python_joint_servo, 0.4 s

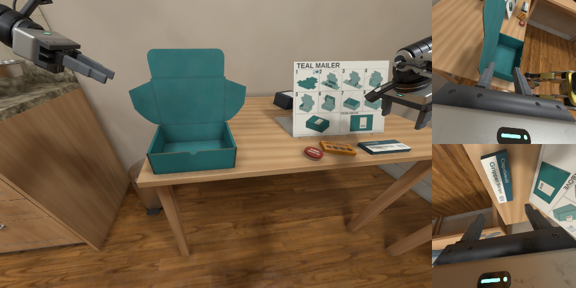R joints 120 57 -126 47 -103 85 75, 479 -665 911, 0 -53 -85, 100 0 0, 86. L joints 96 42 -58 56 125 -97 -53, 543 215 1047, 8 -81 -58, -99 -11 3, 41. Torso joints 231. Base. Head -7 36. Camera 127 -11 1120, 80 -10 -59, -12 -99 0
right.servo_j([2.099, 1.003, -2.194, 0.826, -1.797, 1.492, 1.315])
right.gripper.move(0.086)
left.servo_j([1.679, 0.735, -1.019, 0.979, 2.177, -1.688, -0.933])
left.gripper.move(0.041)
torso.move(0.231)
base.move(0.000, 0.000, 0.000)
head.move(-0.122, 0.632)

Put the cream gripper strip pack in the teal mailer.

right.servo_j([1.942, 1.055, -2.115, 0.871, -1.842, 1.400, 1.387])
left.servo_j([1.679, 0.736, -1.019, 0.980, 2.178, -1.688, -0.935])
head.move(-0.119, 0.631)
